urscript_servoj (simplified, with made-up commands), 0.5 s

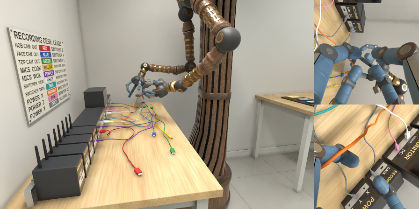R joints -23 -12 14 110 33 -72 -16, 537 -53 127, 33 54 -78, 83 23 51, 40, tips 0 -30 163, 146 0 157, 0 30 163, -146 0 158. L joints -68 -57 12 115 -117 -33 3, 391 165 207, 85 -50 -15, 45 56 69, 31, tips 0 25 179, 26 0 179, 0 -26 179, -26 0 179. Torso joints 600. Base. Camera 222 1488 436, 7 -97 -25, -100 -6 -3
right: servoj([-0.4007, -0.2147, 0.2472, 1.9140, 0.5753, -1.2560, -0.2786])
right: rq_move(203)
right: set_thumb([0.000, -0.030, 0.163])
right: set_index([0.146, 0.000, 0.157])
right: set_middle([0.000, 0.030, 0.163])
right: set_ring([-0.146, 0.000, 0.158])
left: servoj([-1.1896, -0.9984, 0.2020, 2.0001, -2.0416, -0.5761, 0.0529])
left: rq_move(214)
left: set_thumb([0.000, 0.025, 0.179])
left: set_index([0.026, 0.000, 0.179])
left: set_middle([0.000, -0.026, 0.179])
left: set_ring([-0.026, 0.000, 0.179])
set_torso([0.600])
set_base([0.000, 0.000, 0.0000])

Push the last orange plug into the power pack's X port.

right: servoj([-0.4451, -0.0757, 0.1785, 1.8742, 0.2285, -1.5125, 0.0701])
right: set_thumb([0.000, -0.031, 0.163])
right: set_index([0.146, 0.000, 0.158])
right: set_ring([-0.145, 0.000, 0.158])
left: rq_move(213)
left: set_index([0.025, 0.000, 0.179])
left: set_ring([-0.025, 0.000, 0.179])
set_base([0.000, 0.000, -0.0001])
